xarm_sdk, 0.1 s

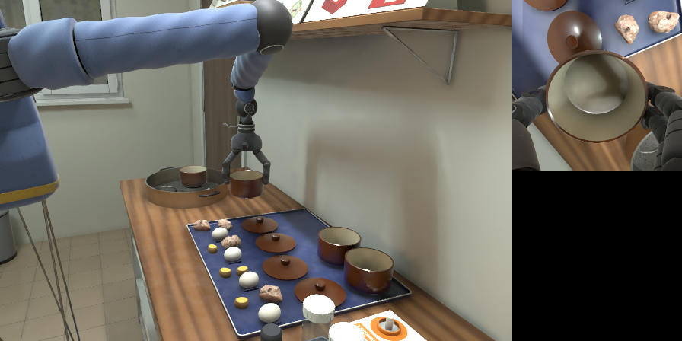R 787 -181 160, 0 -1 -100, -66 75 -1, 117, tips 0 -72 177, 15 68 178, -15 68 178. Base. Camera -81 -1188 599, 64 71 -29, 74 -67 2
arm.set_servo_cartesian([787.4, -180.8, 160.3, -179.6, -0.2, -138.4])
arm.set_gripper_position(653)
arm.move_thumb(0.0, -71.6, 176.9)
arm.move_index(15.2, 68.0, 178.1)
arm.move_middle(-15.2, 67.7, 178.3)
base.move(0.0, 0.0, 0.0)

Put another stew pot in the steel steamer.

arm.set_servo_cartesian([770.2, -126.1, 161.6, -179.9, -0.1, -138.3])
arm.set_gripper_position(571)
arm.move_thumb(0.0, -51.0, 178.0)
arm.move_index(15.2, 49.7, 178.4)
arm.move_middle(-15.2, 50.4, 178.7)
base.move(0.0, 0.1, 0.0)
